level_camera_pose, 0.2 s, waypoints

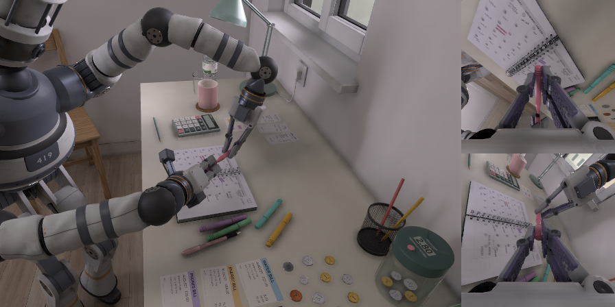R -29 497 618, 36 30 88, 76 -65 -9, 11. L 23 523 736, -32 93 -19, 88 22 -42, 12. Camera 635, 3 59 81, 100 -4 0
R493624405536530588576435491011 L506631434468593481588522458012

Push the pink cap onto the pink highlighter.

R493625406537529588571429494000 L506631434468593481588522458000
